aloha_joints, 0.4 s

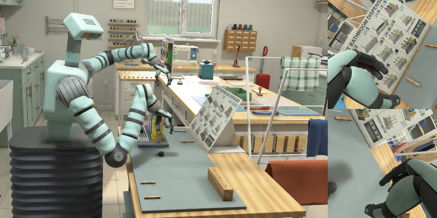R joints 35 15 -10 132 83 -163 85, 447 -169 139, 5 -14 -99, 98 21 2, 26, tips 12 13 104, 13 66 106, 6 36 62. L joints 76 85 -47 115 110 -83 56, 497 261 273, 0 0 -100, -94 34 0, 39, tips 13 -13 104, 20 -65 105, 5 -65 105. Torso joints 247. Base. Camera 164 -1729 631, 17 96 -24, 99 -16 5
[1.324, 1.489, -0.817, 2.002, 1.912, -1.444, 0.973, 0.49, 0.013, -0.013, 0.104, 0.020, -0.065, 0.105, 0.005, -0.065, 0.105, 0.613, 0.266, -0.179, 2.306, 1.443, -2.841, 1.485, 0.32, 0.012, 0.013, 0.104, 0.013, 0.066, 0.106, 0.006, 0.036, 0.062, 0.247, 0.000, 0.000, 0.000]

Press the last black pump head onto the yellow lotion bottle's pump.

[1.322, 1.490, -0.817, 2.002, 1.911, -1.443, 0.972, 0.50, 0.013, -0.013, 0.104, 0.020, -0.065, 0.105, 0.005, -0.065, 0.105, 0.636, 0.398, -0.073, 2.289, 1.663, -2.749, 1.561, 0.32, 0.012, 0.013, 0.104, 0.013, 0.066, 0.105, 0.006, 0.036, 0.062, 0.247, 0.000, 0.000, 0.000]
